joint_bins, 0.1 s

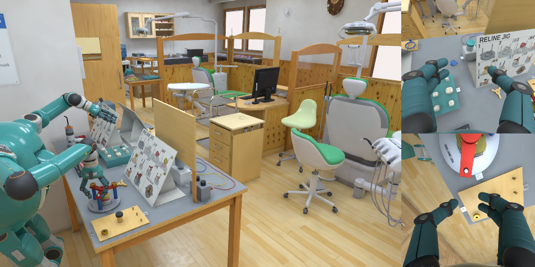R joints 73 82 -50 122 95 -93 60, 393 -278 122, 2 0 -100, 100 -4 2, 37, tips 0 -27 146, 12 26 146, -12 26 147. L joints 89 84 -45 138 -117 83 -13, 484 215 314, 82 -5 -57, -3 -100 5, 73, tips 0 46 145, 12 -45 147, -12 -44 147. Torso joints 467. Base. Camera 549 -1422 801, 26 90 -35, 96 -28 -1

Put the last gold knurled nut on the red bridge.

119 136 129 120 127 134 78 74 128 128 128 128 128 128 128 128 128 128 128 128 128 128 128 128 149 128 128 128 128 128 128 128 128 128 128 128 128 128
